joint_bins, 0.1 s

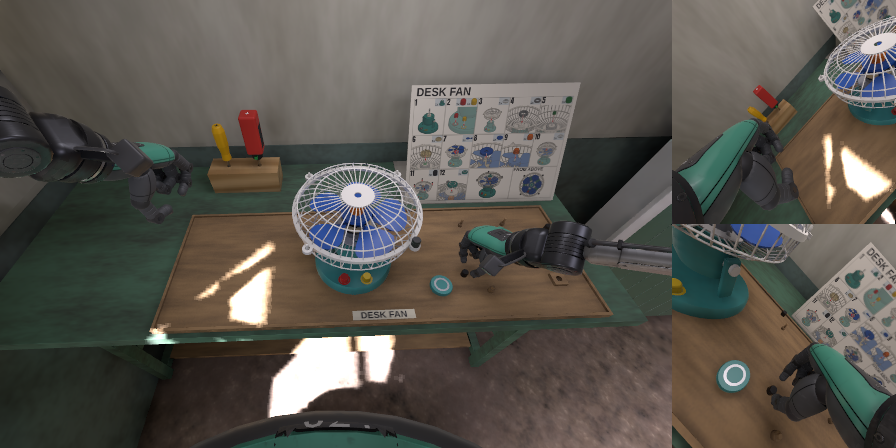R joints 87 73 -124 110 37 -26 54, 431 -290 880, -1 -1 -100, 95 30 -1, 11, tips 15 28 125, 15 65 126, 6 43 74, -10 41 66, -21 39 60. L joints 71 86 -71 133 65 -60 40, 410 252 1090, 0 0 -100, -97 22 0, 14, tips 18 -26 107, 17 -68 108, 6 -43 74, -10 -40 66, -21 -39 59. Torso joints 372. Base. Head 0 49. Camera 88 0 1426, 64 0 -77, 0 -100 0

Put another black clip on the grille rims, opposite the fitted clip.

128 128 128 128 128 128 128 30 128 128 128 128 128 128 128 128 128 128 128 128 128 128 128 128 128 128 128 128 128 128 37 128 128 128 128 128 128 128 128 128 128 128 128 128 128 128 128 128 128 128 128 128
